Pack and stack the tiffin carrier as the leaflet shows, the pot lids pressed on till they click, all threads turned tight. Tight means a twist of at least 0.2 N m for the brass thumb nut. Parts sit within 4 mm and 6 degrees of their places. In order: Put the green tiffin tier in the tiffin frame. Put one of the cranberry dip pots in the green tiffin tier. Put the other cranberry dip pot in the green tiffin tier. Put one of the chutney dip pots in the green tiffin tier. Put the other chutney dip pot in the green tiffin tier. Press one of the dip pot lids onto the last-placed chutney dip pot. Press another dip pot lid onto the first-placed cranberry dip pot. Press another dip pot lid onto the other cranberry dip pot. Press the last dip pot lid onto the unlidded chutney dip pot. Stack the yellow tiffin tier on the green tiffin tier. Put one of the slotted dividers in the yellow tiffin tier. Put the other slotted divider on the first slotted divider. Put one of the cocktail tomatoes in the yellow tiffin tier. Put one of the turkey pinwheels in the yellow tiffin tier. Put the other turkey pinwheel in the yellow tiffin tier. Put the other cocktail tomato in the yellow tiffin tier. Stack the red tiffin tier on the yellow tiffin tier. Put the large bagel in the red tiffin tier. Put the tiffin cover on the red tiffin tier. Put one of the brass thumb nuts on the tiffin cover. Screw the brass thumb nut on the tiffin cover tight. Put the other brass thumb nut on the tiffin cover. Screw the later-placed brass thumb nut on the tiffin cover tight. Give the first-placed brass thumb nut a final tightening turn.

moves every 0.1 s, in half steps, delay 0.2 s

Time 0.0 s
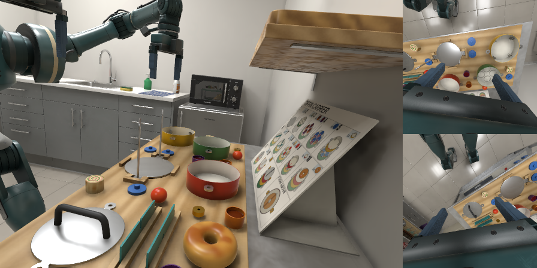C515 R415500365500600500552500586110e368457308 L470507442500600499551501586110e416463493

hold
R494504488500502500500
R486508469500504500500
R478514444500506500500
R469522422500508500500
R461526407500510500500
R457526403500510500500e435520423
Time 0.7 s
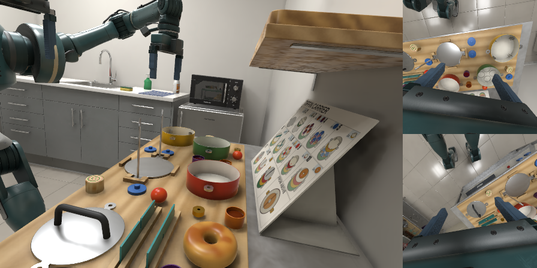C515 R410503355500600500555500583110e363459298 L470507442500600499551501586110e416463493

R456526401500510500500e428522427
R458528400500510500500e425526433
R458528400499510503500
R458528400499512503500
R456526401500512500500
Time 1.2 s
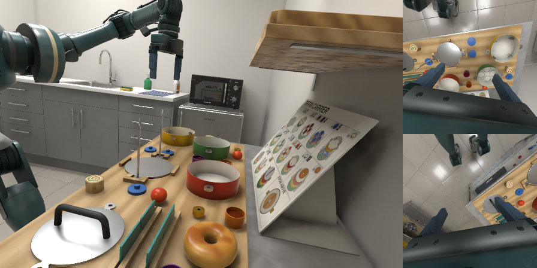C515 R399510330500600500563500578110e344466280 L470507442500600499551501586110e416463493

R456526401500510500500
R458526402498510501500e420534467
R461526407498510501500e425530476
R467520423500508500500
R475516443500506500500
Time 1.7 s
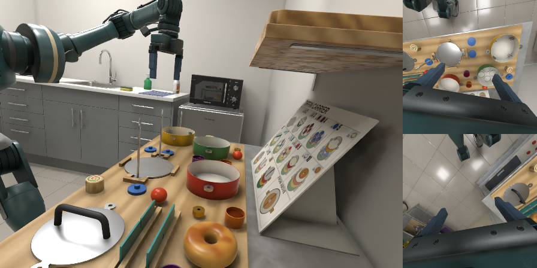C515 R388517305500600500570500572110e323476269 L470507442500600499551501586110e416463493

R485510467498504501500
hold
R499500498
hold
hold
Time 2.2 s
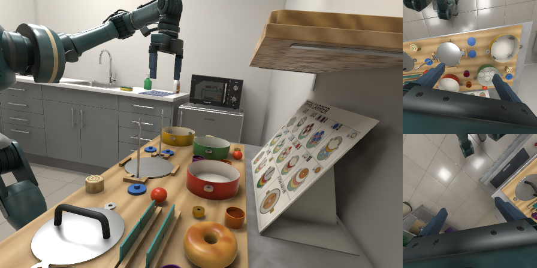C515 R384519297500600500572500569110e317479267 L470507442500600499551501586110e416463493

B501502502
B503506508
B507513517
B510520526
B513526534
B515531540
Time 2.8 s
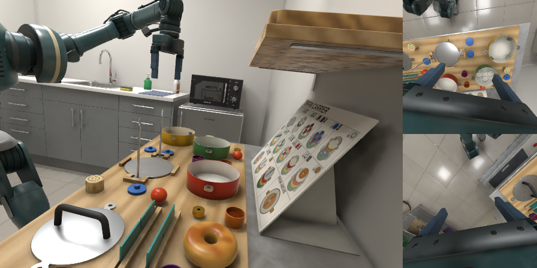C515 R390519300500600500570500572110e327479270 L471507448500600499548500588110e417463499

B517534544
B518537547
B518537548
B518537547
B517535545
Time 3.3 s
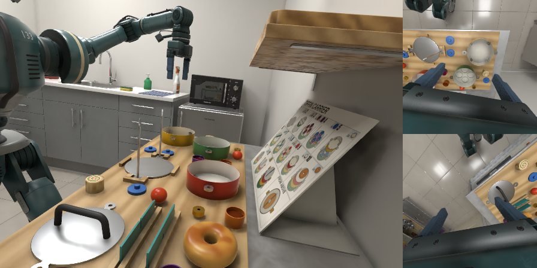C515 R420519321500600500558500581110e364479282 L478507479500600499534501594110e416463522

B515532541
B513528536
B511522529
B508516521
B505509512
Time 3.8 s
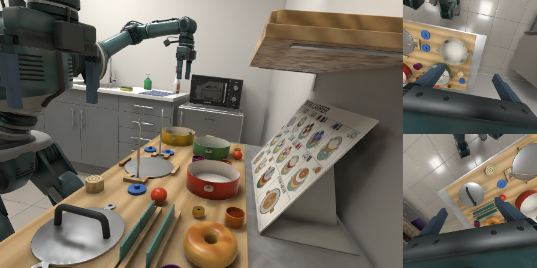C515 R446519346500600500545500589110e394479297 L479507511500600499520501598110e411463543

hold
hold
hold
hold
R501500502
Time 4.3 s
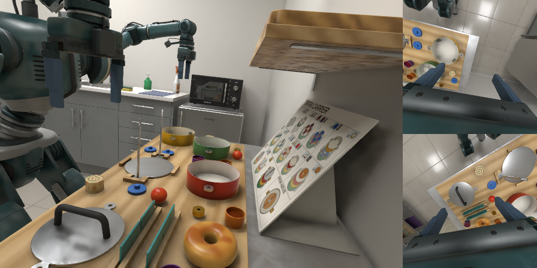C515 R450519351500600500543500590110e398479300 L479507517500600499517501599110e411463546

hold
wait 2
L499500503
L497502506498496501500
L494504510497494499500
L491506514497490499500
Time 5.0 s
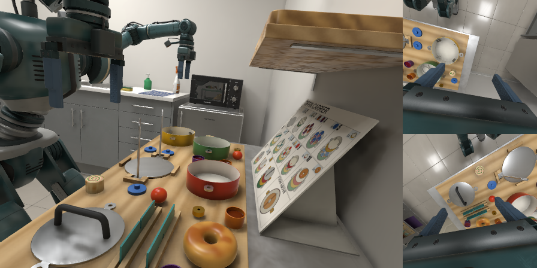C515 R451519351500600500543500590110e398479300 L479507517500600499517501599110e410463546

L489506517496488500500e481512512
L485510519494486501500e478514514
L483512520491484500500e477522516
L481518521491482500500e479532520
L482522518489482501500e479536520
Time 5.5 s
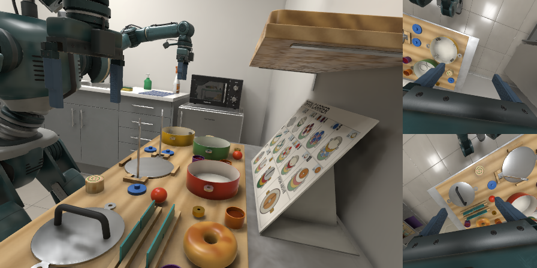C515 R451519351500600500543500591110e398479300 L476509521500600495507505600110e406467550

L482526514488482502500e481538519
L482528509487482505500e483544520
L485532501487482505500
L487536493485484506500
L490536485485486506500e500558513
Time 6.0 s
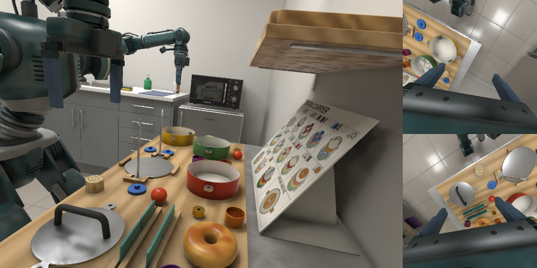C515 R451519351500600500543500591110e398479300 L472515525500599484491516598110e401478555

L493536474485488506500e504560512
L498536465485490506500e517562507
L502532456486494507500e522558504
L504528446488498508500e533554499
L506524438490500507500e539550493
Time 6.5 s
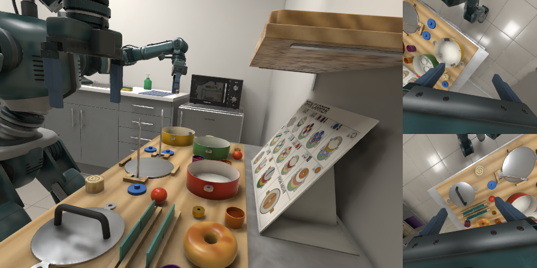C515 R451519351500600500543500590110e398479300 L470525518498596470479528593110e403493557

Re501500502 L508518433492502506500e545542490
L508510428494504505500e550534488
L510502423497506504500e556526482
L508500424502508504500e561518478
L506496429505508502500e556504478
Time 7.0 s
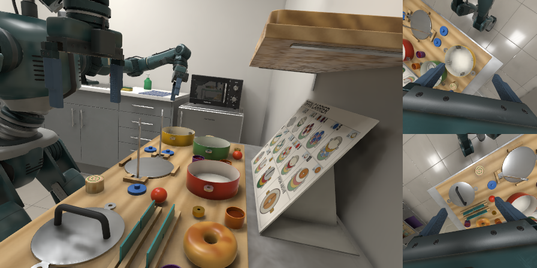C515 R451519351500600500543500591110e398479300 L472529502491593464478533592110e415504554

L505490432507508501500e555494476
L503486436511508499500e552486475
L501486441512508498500e552480473
L499484446513508495500e549476473
Re500500500 L498484454515506494500e542472472
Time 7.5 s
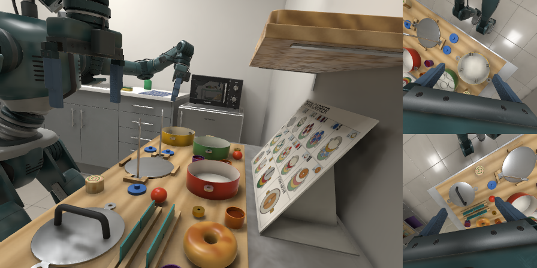C515 R451519351500600500543500591110e398479300 L473527484488595472485526595110e430502547

L498484461517506494500e537468472
L497484468517504494500e530466475
L497484472514502493500e526466476
L498486479514502493500e520464478
L498488483514502493500e517468480
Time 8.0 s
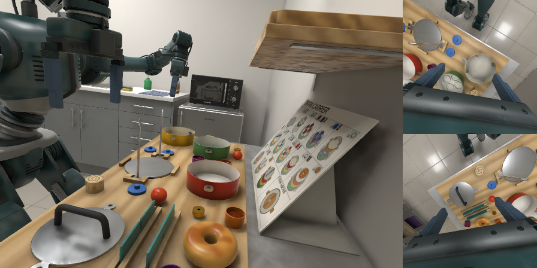C515 R451519351500600500543500590110e398479300 L472523473493599487491512599110e439493540

L498488488512500494500e512474485
L499490489509500495500e508478489
L499492494507500496500e506480490
L500496496505500497500e503486494
L499498498504500498500
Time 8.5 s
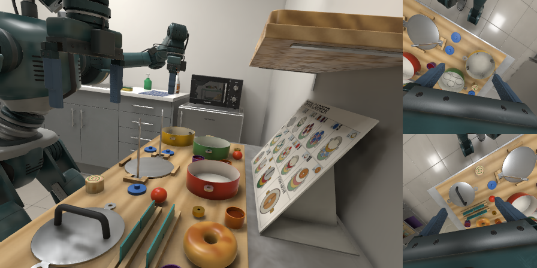C515 R451519351500600500543500591110e398479300 L472520470498600498492502600110e442487536

hold
hold
hold
L513512500500494500460
L527528500499484498460
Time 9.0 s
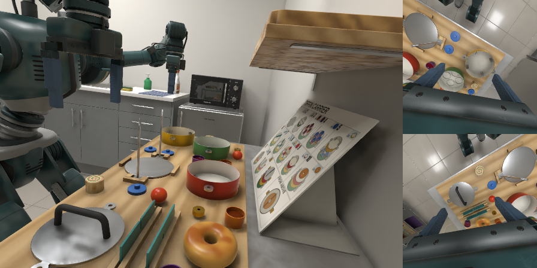C515 R451519351500600500543500591110e398479300 L472520469500600500492500600110e442486536

L543548500501474497460
L555558501502468499460
L562566502502464499460
L565570500499462498460
L565570500501462497460
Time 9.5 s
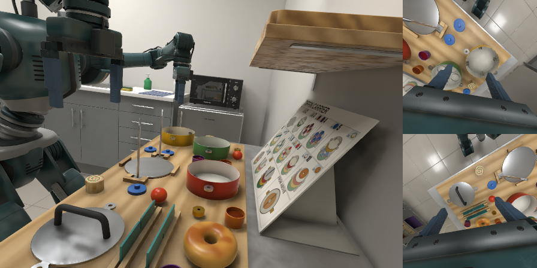C515 R451519351500600500543500590110e398479300 L483531469500600501469499595070e446490533

L566568502501462497462
L564568501501464497500e521516476
L562568502501464497500
L550558501501470497500
L534546500500480500500
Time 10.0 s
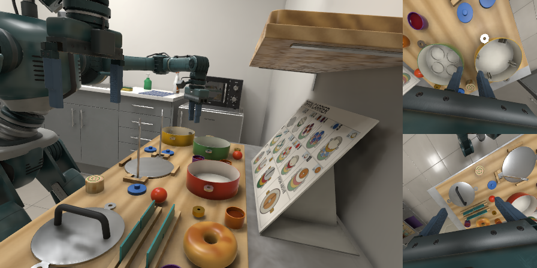C515 R451519351500600500543500590110e398479300 L500549469501600502440500580025e451495527

L516530501500490500500
L506520499
L502510499
L500504500
hold
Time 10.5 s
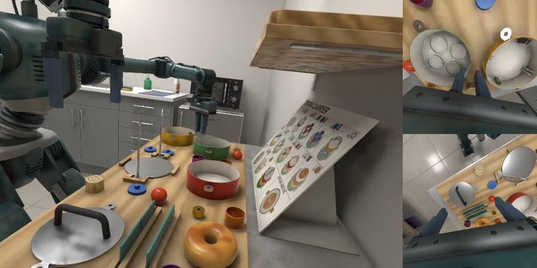C515 R451519351500600500543500591110e398479300 L505557469501600502432499573023e454499524

hold
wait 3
L500514500498500501500
L501528502496500502500
L501538502
L500536500
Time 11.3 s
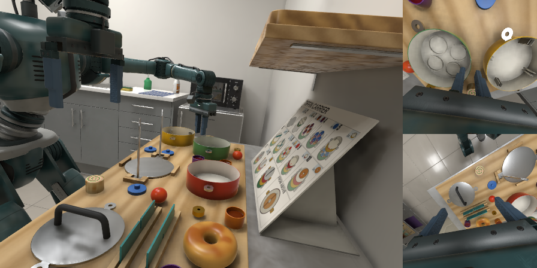C515 R451519351500600500543500591110e398479300 L505560469501600501432500574023e453500525

L499528498
L500518500
L501510502
hold
hold
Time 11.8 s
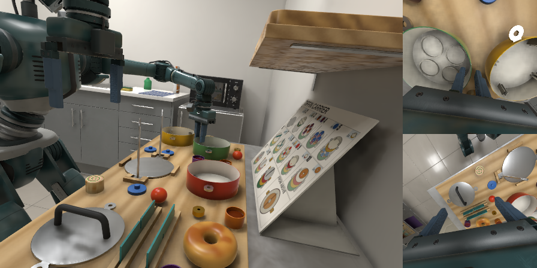C515 R451519351500600500543500591110e398479300 L505566469500600500432500574023e453503524

L500500500500502500477
hold
hold
hold
hold
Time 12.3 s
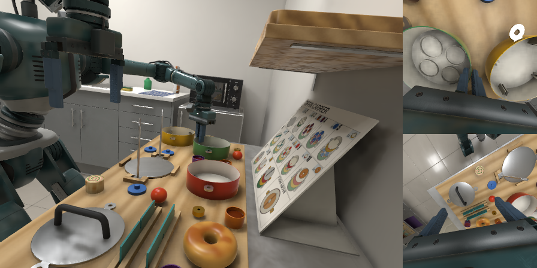C515 R451519351500600500543500590110e398479300 L505566470500600500433500574004e453503524

hold
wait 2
L499478498
L495456494
L485430479e498468501
L469418466e498460501
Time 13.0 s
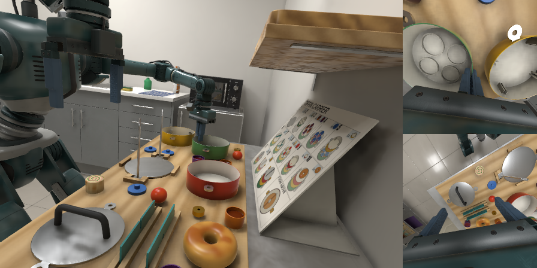C515 R451519351500600500543500591110e398479300 L504562469500600501433500574003e453501524

L458412454
L453416448
L452416446
L452414446
L450414447
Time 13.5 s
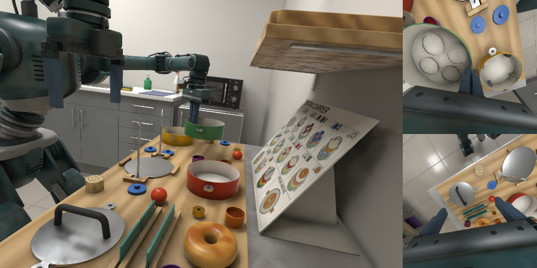C515 R451519351500600500543500591110e398479300 L494541458501600501433500574003e454492522

L450414447
L449416445497500499500e507454469
L448422443e506450463
L440446436
L430472426
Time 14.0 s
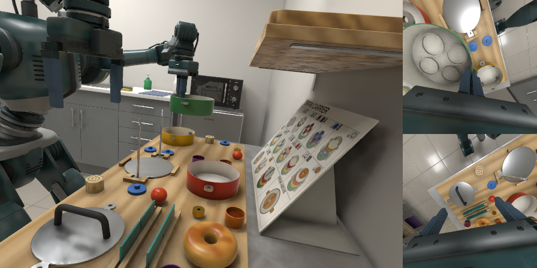C515 R451519351500600500543500591110e398479300 L480519444501600500433500574003e457481514

L426492421
L425502420498500501500
L430516426
L440532436
L464546460
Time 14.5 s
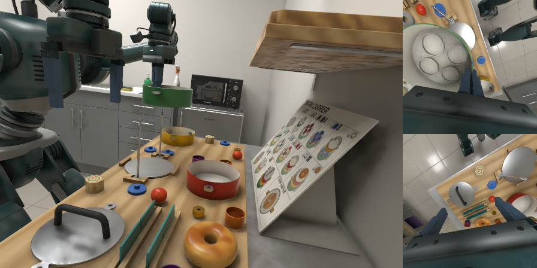C515 R451519351500600500543500590110e398479300 L462517425501600501433500574003e460476499

L485552485e507516492
L497542499
L499528503
hold
hold
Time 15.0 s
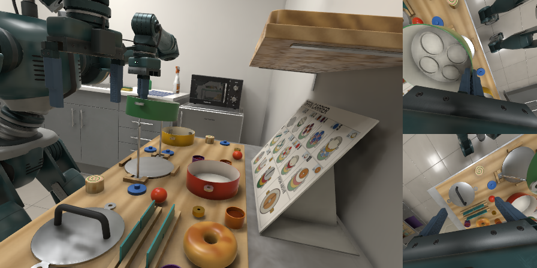C515 R451519351500600500542500591110e398479300 L457527420502600498432503574004e462479496

L501506502505502502500
hold
hold
hold
hold
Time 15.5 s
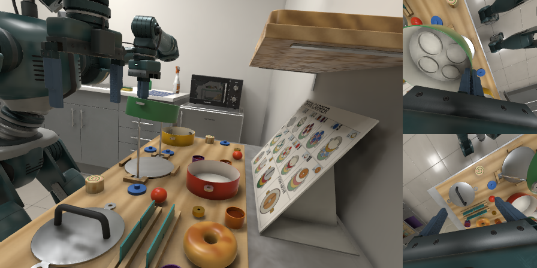C515 R451519351500600500543500591110e398479300 L457528420501600499433502574003e462479496

L497508508511498499500
L494514514516496496500
L493518517520496494500
L492520520520496494500
L494522519517496498500
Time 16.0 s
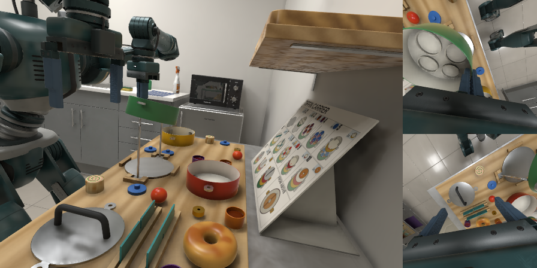C515 R451519351500600500543500590110e398479300 L457529421505600504431501572004e462478494

L499514507
L501512502
L501516502
L501526502
L501540502
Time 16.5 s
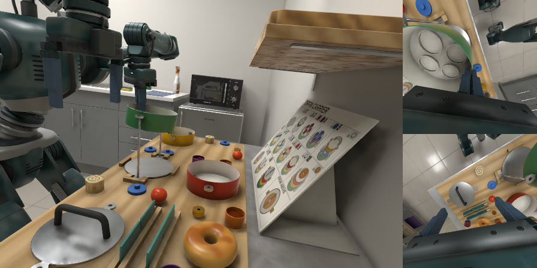C515 R451519351500600500543500591110e398479300 L456534423507599511430497571003e463479492

L499556503
L500566504
L498572505
L497572504
L497572504e506528481
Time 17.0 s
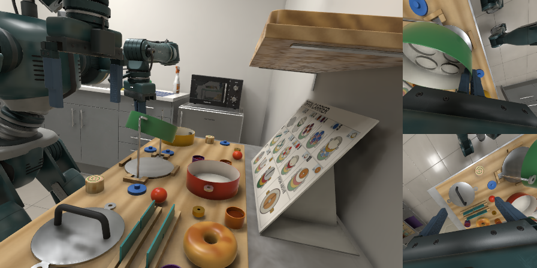C515 R451519351500600500543500591110e398479300 L456547423507599509429499571005e464486493

L497570504
L496564505
L496558505
L496544505
L497532506
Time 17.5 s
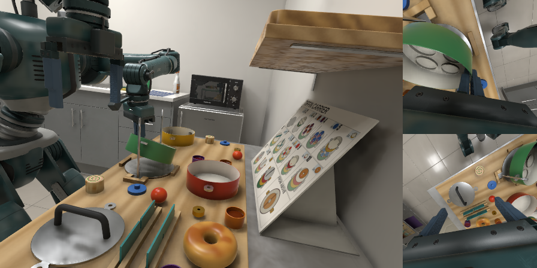C515 R451519351500600500543500590110e398479300 L456562423508599510429499570006e466493491

L497528506
L497522508506502508500
hold
hold
L497504508
L497488508
